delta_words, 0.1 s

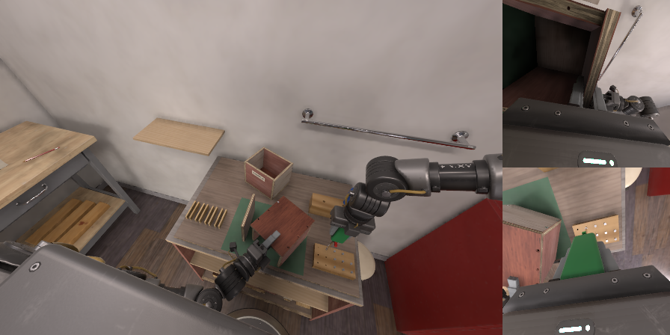R 302 609 270, 0 100 1, 96 1 -29, 42. L 88 645 275, 73 0 68, 0 -100 0, 11. Base. Camera 805, 0 73 69, 100 0 0

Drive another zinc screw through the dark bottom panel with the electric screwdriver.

R left 4 up 40 near 1 tipaway 0 close 10 L down 1 tipaway 0 close 11 B500500500
